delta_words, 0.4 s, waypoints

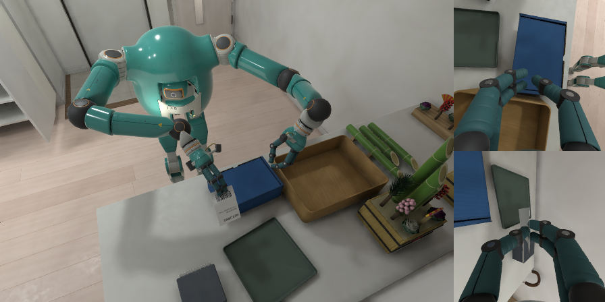R -14 696 430, 56 50 -66, 25 -86 -44, 0, tips 0 -7 144, 12 6 146, -12 5 146. L 174 711 555, -48 85 -21, -49 -6 87, 6, tips 0 12 146, 12 -11 146, -12 -11 147. Base. Camera 897, 1 76 65, 100 -1 0

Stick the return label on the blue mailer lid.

R right 84 down 13 away 129 tipaway 1 tipright 1t500507497i500492497m500493497 L down 1 tipaway 0 open 1t500500500i500500500m500500500 B500500500
